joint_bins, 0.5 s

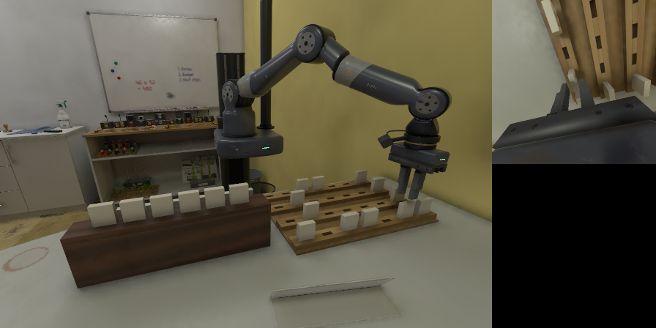R joints -34 73 40 0 68 -61, 589 355 94, -1 -1 -100, -100 -9 1, 21. Torso joints 534. Base. Camera 1018 -149 359, -93 17 -32, 19 98 -3

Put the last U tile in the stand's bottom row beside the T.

127 132 123 128 129 129 49 128 128 128 128
